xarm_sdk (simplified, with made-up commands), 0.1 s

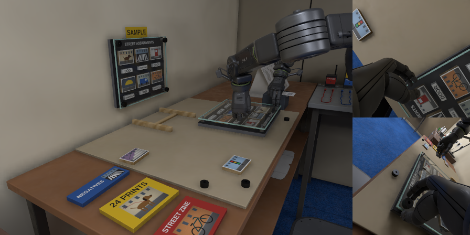R 362 -136 61, 0 -2 -100, 5 100 -2, 32, tips 12 18 104, 20 62 106, 5 63 105, -8 34 53, -18 32 48. L 429 206 100, 13 -78 -61, 15 -59 79, 14, tips 13 -26 104, 20 -52 105, 6 -53 106, -8 -34 55, -18 -33 50. Base. Camera 133 1096 394, 51 -79 -32, -84 -54 -2
right.set_servo_cartesian([362.3, -136.4, 61.1, -179.1, 0.2, 177.1])
right.set_gripper_position(339)
right.move_thumb(12.2, 17.9, 103.8)
right.move_index(20.0, 62.3, 105.5)
right.move_middle(5.3, 63.0, 104.8)
right.move_ring(-8.3, 33.7, 52.7)
right.move_little(-17.6, 32.3, 47.6)
left.set_servo_cartesian([429.1, 206.4, 100.5, 127.3, 2.2, 11.1])
left.set_gripper_position(148)
left.move_thumb(12.8, -25.9, 104.3)
left.move_index(20.2, -52.4, 105.0)
left.move_middle(5.7, -52.7, 105.5)
left.move_ring(-8.5, -33.9, 55.3)
left.move_little(-18.0, -32.9, 50.2)
base.move(0.0, 0.0, 0.0)

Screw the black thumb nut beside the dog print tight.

right.set_servo_cartesian([362.2, -134.3, 61.6, -179.6, 0.1, 206.1])
right.set_gripper_position(341)
right.move_thumb(12.2, 16.9, 104.8)
right.move_index(20.0, 62.4, 104.9)
right.move_middle(5.6, 62.0, 104.5)
right.move_ring(-8.3, 33.7, 54.7)
right.move_little(-17.3, 32.4, 48.2)
left.set_servo_cartesian([429.5, 206.4, 100.1, 127.3, 2.3, 11.1])
left.move_thumb(13.1, -25.6, 104.3)
left.move_index(20.2, -52.5, 105.1)
left.move_middle(5.5, -53.2, 105.5)
left.move_ring(-8.5, -34.1, 54.9)
left.move_little(-17.8, -33.0, 50.3)
